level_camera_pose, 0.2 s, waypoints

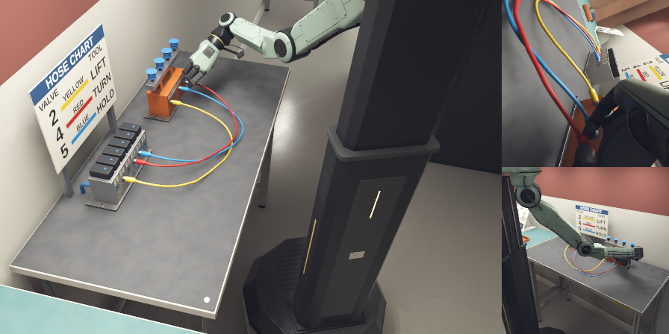R -184 920 1400, -57 82 -4, -22 -20 -96, 2, tips 24 40 129, 25 68 131, 8 54 76, -14 52 67. Base. Camera 976, 3 69 72, 100 -5 0
R454730600443582496478480404002t500500500i500500500m500500500r500500500 B500500500

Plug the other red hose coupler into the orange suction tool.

R451730601441580497478481404001t503524486i504478484
